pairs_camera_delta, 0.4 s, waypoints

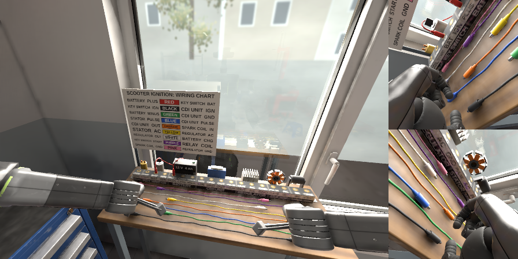R 324 324 485, 41 85 34, 20 -45 87, 9, tips 18 30 106, 18 65 108, 6 43 74, -10 40 66, -22 39 59. L -231 281 566, -40 80 45, -9 45 -89, 9, tips 18 -30 106, 18 -65 107, 6 -43 74, -10 -40 66, -22 -39 59. Base. Camera 547, 0 -90 -43

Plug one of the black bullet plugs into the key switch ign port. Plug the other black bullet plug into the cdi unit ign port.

R: position x=-1 y=+34 z=+16 rotation rx=-0.3 ry=-1.6 rz=-2.8 grip=+1 thumb thumb_x=+0 thumb_y=+1 thumb_z=+0 index index_x=+0 index_y=-1 index_z=+0 middle middle_x=+0 middle_y=+0 middle_z=+0 ring ring_x=+0 ring_y=+0 ring_z=+0 little little_x=+0 little_y=+0 little_z=+0 | L: position x=+5 y=+37 z=+20 rotation rx=+0.6 ry=+2.5 rz=+3.5 grip=-1 thumb thumb_x=+0 thumb_y=-1 thumb_z=+0 index index_x=+0 index_y=+1 index_z=+0 middle middle_x=+0 middle_y=+0 middle_z=-1 ring ring_x=+0 ring_y=+0 ring_z=+0 little little_x=+0 little_y=+0 little_z=+0 | base forward=+0 left=+0 turn_left=+0.0
